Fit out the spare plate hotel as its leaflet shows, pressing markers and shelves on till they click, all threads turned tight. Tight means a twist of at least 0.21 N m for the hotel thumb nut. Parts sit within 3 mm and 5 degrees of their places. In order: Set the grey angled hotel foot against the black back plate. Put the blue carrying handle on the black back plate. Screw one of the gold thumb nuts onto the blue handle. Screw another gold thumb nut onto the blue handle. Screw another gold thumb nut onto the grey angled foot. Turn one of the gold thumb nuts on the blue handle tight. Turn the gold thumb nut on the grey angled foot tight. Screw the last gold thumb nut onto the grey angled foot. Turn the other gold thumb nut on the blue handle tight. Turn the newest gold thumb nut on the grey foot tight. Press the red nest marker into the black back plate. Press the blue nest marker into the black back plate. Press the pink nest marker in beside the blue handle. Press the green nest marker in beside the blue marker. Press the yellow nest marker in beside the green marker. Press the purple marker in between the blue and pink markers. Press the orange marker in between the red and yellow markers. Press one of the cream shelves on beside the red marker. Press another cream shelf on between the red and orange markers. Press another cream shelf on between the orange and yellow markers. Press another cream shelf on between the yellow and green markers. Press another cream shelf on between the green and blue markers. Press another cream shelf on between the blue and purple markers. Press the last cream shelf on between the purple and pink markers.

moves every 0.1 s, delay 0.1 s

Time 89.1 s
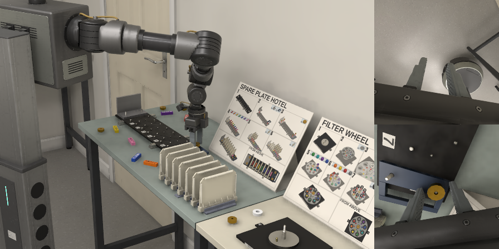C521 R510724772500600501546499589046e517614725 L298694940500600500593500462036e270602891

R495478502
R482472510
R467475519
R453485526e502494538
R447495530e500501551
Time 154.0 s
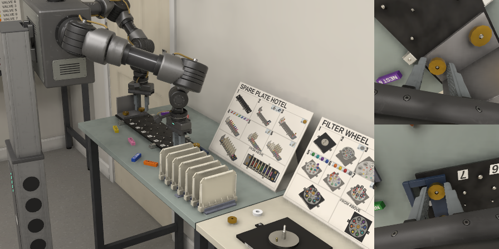C521 R493724761500600500448500586038e504632706 L448724872500600500403500525038e419613907

R500499500500476500500 L499500500500438500500
R500500501500452500500 L500500500500435500500e494509503
R500500501500438500500 L500500500500435500500
R500500500500435500500e504488505 L501500500500435500500
R500500499500435500500 L500500500500436500500
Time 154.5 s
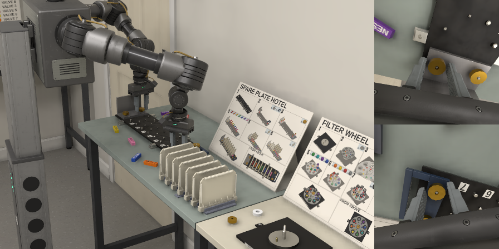C521 R493724761500600500404500526038e505629707 L448724872500600500434500425038e415618909

R500499500500436500500 L500500500500435500500
R500500500500435500500 L499500500500435500500
R500499500500436500500e503489507 L500500500501436500500e496508501
R500500500500436500500 L500500499501436500500
R500499500500436500500 L500499499500436500500
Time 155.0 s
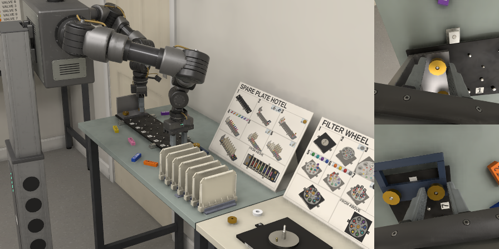C521 R493724761500600500434500425038e506624710 L448724872500600500539500408038e412623910

R500500499500435500500e502490507 L499500500500435500500
R500499500500435500500 L500500500500435500500
R499500500500435500500 L500500500500435500500e497507500
R499500500500436500500 L500499500500436500500
R500500500500435500500e502488509 L500500499500436500500
